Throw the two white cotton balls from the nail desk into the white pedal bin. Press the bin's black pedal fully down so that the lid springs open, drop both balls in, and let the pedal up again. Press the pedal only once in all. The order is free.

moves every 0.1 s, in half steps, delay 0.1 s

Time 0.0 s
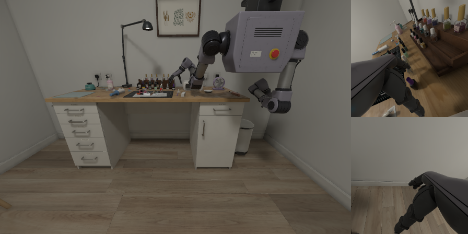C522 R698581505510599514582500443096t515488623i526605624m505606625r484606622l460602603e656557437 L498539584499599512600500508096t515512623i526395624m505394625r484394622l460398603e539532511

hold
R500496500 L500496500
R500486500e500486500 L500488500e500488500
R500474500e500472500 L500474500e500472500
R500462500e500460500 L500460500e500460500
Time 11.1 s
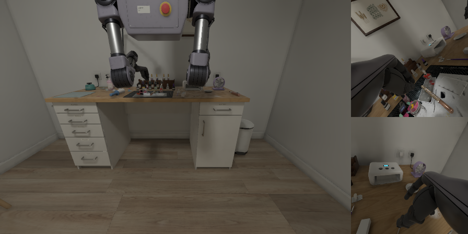C522 R538525514474589537566488574068t515497625i521555626m505606626r489555621l475530577e515510403 L431525524523589540455546424000t515459624i521449625m505451625r489449622l471448609e425513412

B493578500
B493580500
B493580499
B492581499
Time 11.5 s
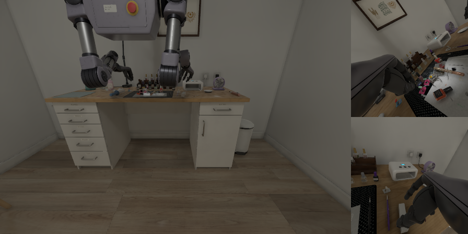C522 R510525512474589537566488574068t515497625i521555626m505606626r489555621l475530577e491510401 L403525522524589540455547424000t515459624i521449625m505451625r489449622l471448609e401513410

B492580500
B492580500
B493581500
B493580499
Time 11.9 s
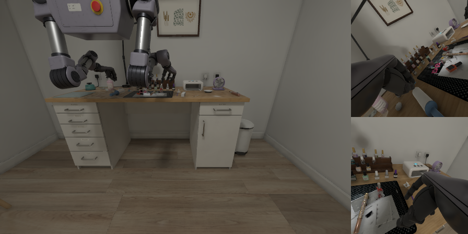C522 R473525509474589537566488574068t515497625i521555626m505606626r489555621l475530577e450510397 L365525518524589540455547424000t515459624i521449625m505451625r489449622l471448609e359513406

B493578500
B493576500
B493576500
B493576499
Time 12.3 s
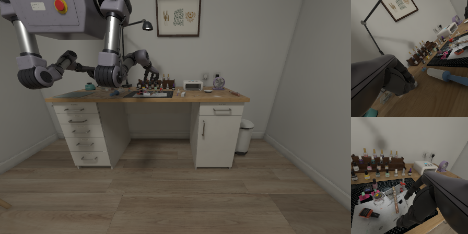C522 R442524506475589537566488574068t515497625i521555626m505606626r489555621l475530577e418510395 L334525516524588540455547424000t515459624i521449625m505450625r489449622l471448609e327513404

B493575499
B494572500
B494569500
B494567500
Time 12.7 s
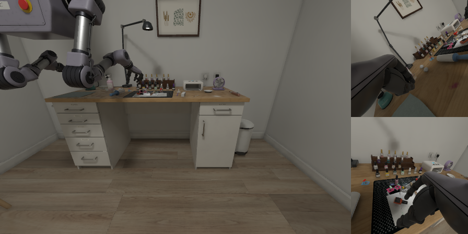C522 R415525504475589537566488574068t515497625i521555626m505606626r489555621l475530577e395510393 L307525514524589540455547424000t515459624i521449625m505451625r489449622l471448609e304513402

B494565500
B494564500
B494561499
B494558499
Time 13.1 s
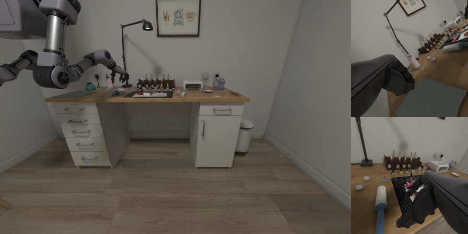C522 R387525502474589537566488574068t515497625i521555626m505606626r489555621l475530577e367510391 L280525512524589540455547424000t515459624i521449625m505451625r489449622l471448609e277513400

B495555500
B495553500
B496550500
B496547500
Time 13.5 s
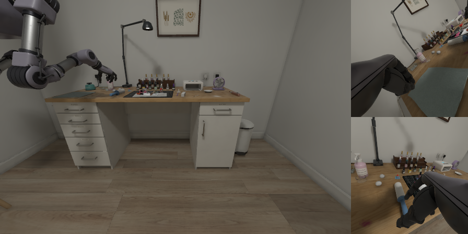C522 R365524500475589537567488574068t515497625i521555626m505606626r489555621l475530577e344510389 L257525510524588540455547424000t515459624i521449625m505450625r489449622l471448609e254513398

B496543500
B496540500
B497537500
B497534500
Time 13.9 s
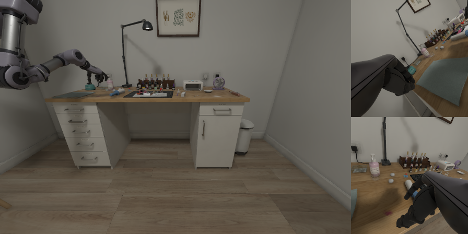C522 R347525498475589537567488574068t515497625i521555626m505606626r489555621l475530577e326510387 L240525508524589540455547424000t515459624i521449625m505451625r489449622l471448609e235513396

B497531500
B497526500
B498523499
B498519499
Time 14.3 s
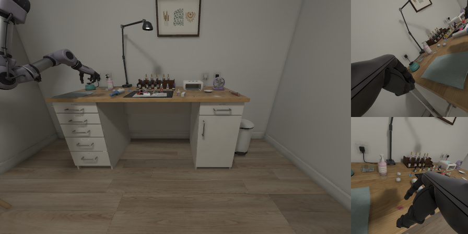C522 R334525497475589537567488574068t515497625i521555626m505606626r489555621l475530577e310510386 L226525507524589540455546424000t515459624i521449625m505451625r489449622l471448609e220513395

B499516500
B499511500
B499507500
B500504500
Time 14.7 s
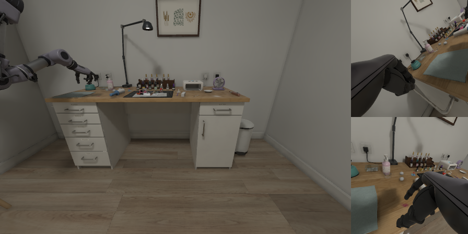C522 R329525497475589537567488574068t515497625i521555626m505606626r489555621l475530577e306510386 L221524507524589540455547424000t515459624i521449625m505451625r489449622l471448609e215513395

hold
hold
hold
hold
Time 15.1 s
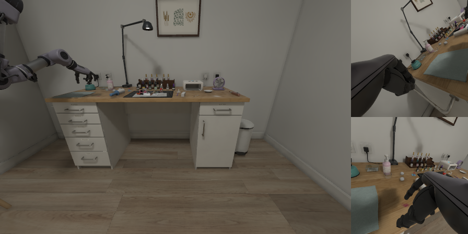C522 R329525497475589537567488574068t515497625i521555626m505606626r489555621l475530577e305510386 L221525507524589540455547424000t515459624i521449625m505451625r489449622l471448609e214513395

hold
R505500512500502500500
R511498529500504500500
R521496557500506500500
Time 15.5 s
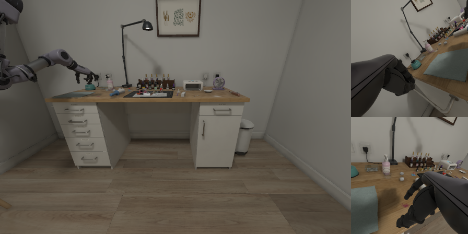C522 R329525498475589537567488573068t515497625i521555626m505606626r489555621l475530577e305511386 L221525507524589540455546424000t515459624i521449625m505451625r489449622l471448609e214513395

R528496579499510501500
R534496593499512501500
R538498599499514501500
R542506600497518500500
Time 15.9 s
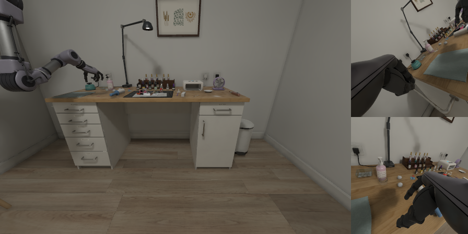C522 R335524515476589539572490568068t515497625i521555626m505606626r489555621l475530577e315516402 L221525507524589540455547424000t515459624i521449625m505451625r489449622l471448609e214513395

R542516594497524500500
R537530585499530501500
R532542572499532501500
R525554568499524501500
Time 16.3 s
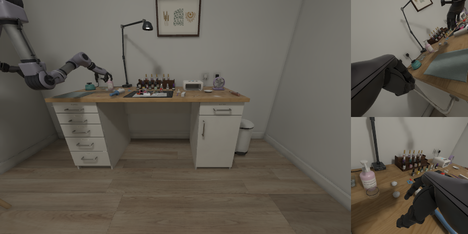C522 R345530535483590541585492552068t515497625i521555626m505606626r489555621l475530577e319517426 L221525507524589540455547424000t515459624i521449625m505451625r489449622l471448609e215513395

R516556569
R510544552
R505530534
R501516514
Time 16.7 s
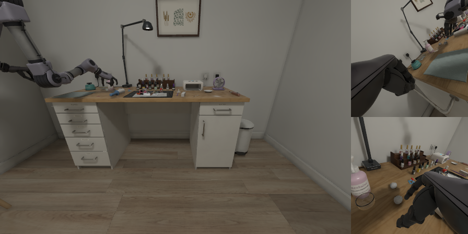C522 R348538546485590541587493548068t515497625i521555626m505606626r489555621l475530577e320516436 L221525507524589540455547424000t515459624i521449625m505451625r489449622l471448609e215513395

R499506504
hold
hold
R490510508
R481520515499500499500
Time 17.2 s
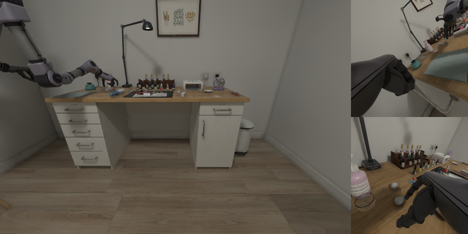C522 R348539547485590542587492548068t515497625i521555626m505606626r489555621l475530577e319516436 L221525507524589540455547424000t515459624i521449625m505451625r489449622l471448609e214513395

R471532523
R472538526
R480540522
R488538519
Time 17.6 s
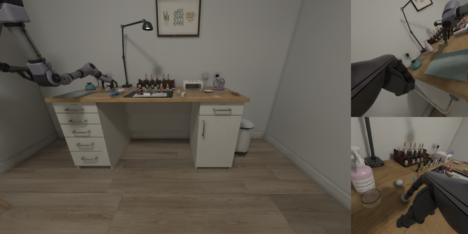C522 R343545551485590541587492548068t515497625i521555626m505606626r489555621l475530577e314516439 L221525507524589540455547424000t515459624i521449625m505450625r489449622l471448609e214513395

R492534517
R494528513
R497514506
R499506501
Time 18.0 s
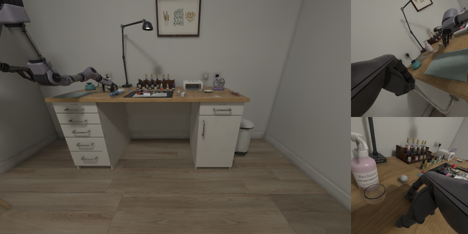C522 R341552555485590541587492548068t515497625i521555626m505606626r489555621l475530577e313515442 L221525507524589540455547424000t515459624i521449625m505451625r489449622l471448609e214513395

Rr500500501
hold
Rm500493500r500501502
Rm500484501
Rm500484501r500502502
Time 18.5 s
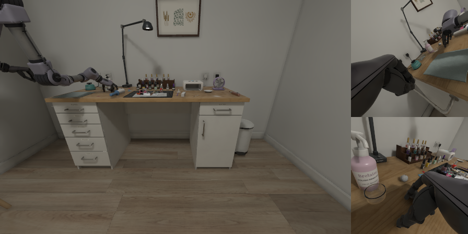C522 R341552555486590541587492548068t515497625i521555626m505605626r489554622l475530577e313515443 L221525507524589540455547424000t515459624i521449625m505451625r489449622l471448609e214513395

R499504499m500484500r500503501
Rm500485499r500504501
Rm500486499r500505500
Rm500488499
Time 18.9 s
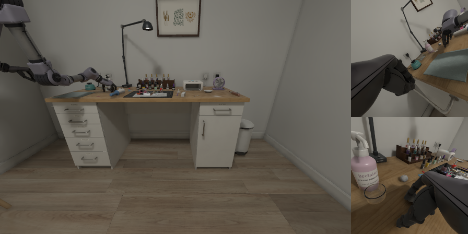C522 R341552555486590541587492548056t515497625i521554625m505583626r489554622l475530577e313515442 L221525507524589540455547424000t515459624i521449625m505451625r489449622l471448609e214513395

Rr500505500
hold
Rr500503502
Rr500501502
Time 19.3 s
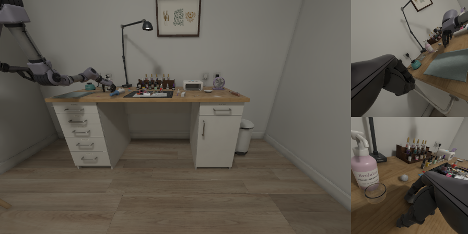C522 R341552555486590541587492548053t515497625i521553625m505577626r488556621l475530577e313515442 L221525507524589540455547424000t515459624i521449625m505451625r489449622l471448609e214513395

Rr500497501
Rr500496501
R499502499r500496501
R500492494
R502478489r500500501
R512456487500498500500r500503500
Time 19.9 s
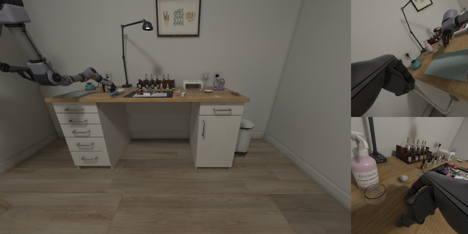C522 R341551554485590541587492548052t515497625i521553625m505576626r489551622l475530577e313515442 L221525507524589540455546424000t515459624i521449625m505451625r489449622l471448609e214513395

R522442490500494500500r500503499
R529454507500482500500r500503499
R534476528500470500500
R538490542500464500500
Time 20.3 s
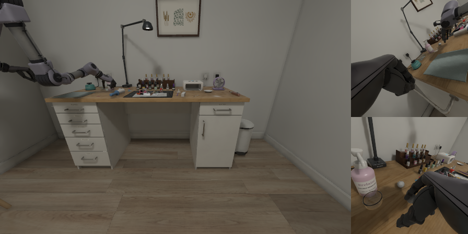C522 R345542554482590539583492556052t515497625i521553625m505576626r489553621l475530577e321515442 L221525507524589540455547424000t515459624i521449625m505451625r489449622l471448609e214513395

R538494548501464501500
R539498552500464500500
R538498553500464500500
R538498553501464501500
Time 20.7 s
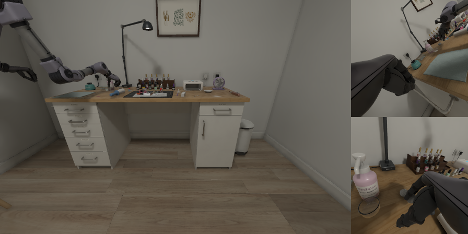C522 R353542564472590533565492575052t515497625i521553625m505576626r489554621l475530577e334509451 L221525507524589540455547424000t515459624i521449625m505451625r489449622l471448609e214513395

R538498550501464501500
R536500549500466500500
R533498546500468500500
R524498536500476500500
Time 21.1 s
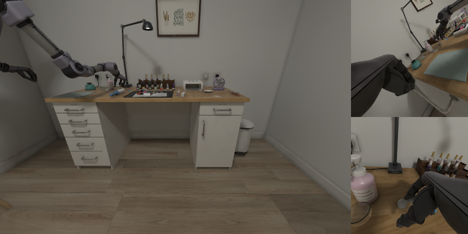C522 R359541573465590526547493588052t515497625i521553625m505576626r489554621l475530577e341503460 L221525507524589540455547424000t515459624i521449625m505451625r489449622l471448609e214513395

R518498522500486500500
R508500510500494500500
hold
hold
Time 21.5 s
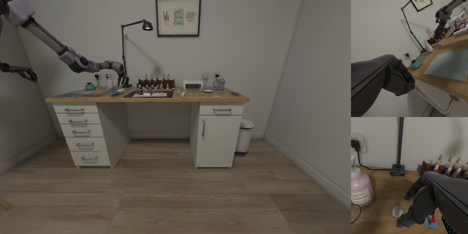C522 R363541578462590522536493593052t515497625i521553625m505576626r489554621l475530577e345496468 L221525507524589540455547424000t515459624i521449625m505451625r489449622l471448609e214513395

hold
R493508505
R488516511
R482526514
R482532514
